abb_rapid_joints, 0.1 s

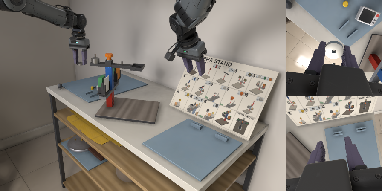R joints -11 65 -43 119 -2 -47 73, 350 -311 277, 53 0 -85, 0 -100 0, 43. L joints -32 -10 18 112 -4 -78 17, 217 316 191, 0 1 -100, 55 -84 -1, 36. Torso joints 761. Base. Camera -358 -756 511, 65 65 -39, 72 -69 4
T_ROB_R: MoveAbsJ [-11.0,64.7,-42.8,119.3,-2.0,-47.4,73.1], vmax, fine, tool0;
T_ROB_R: g_MoveTo 42.7;
T_ROB_L: MoveAbsJ [-31.6,-10.0,17.9,111.5,-4.1,-78.4,16.9], vmax, fine, tool0;
T_ROB_L: g_MoveTo 36.1;
Set_torso [761.1];
Set_base [0.0,0.0,0.0];

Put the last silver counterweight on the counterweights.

T_ROB_R: MoveAbsJ [-11.0,64.6,-42.9,119.2,-1.8,-47.4,72.9], vmax, fine, tool0;
T_ROB_L: MoveAbsJ [-37.3,-5.9,8.1,122.0,-2.3,-84.0,26.3], vmax, fine, tool0;
T_ROB_L: g_MoveTo 26.1;
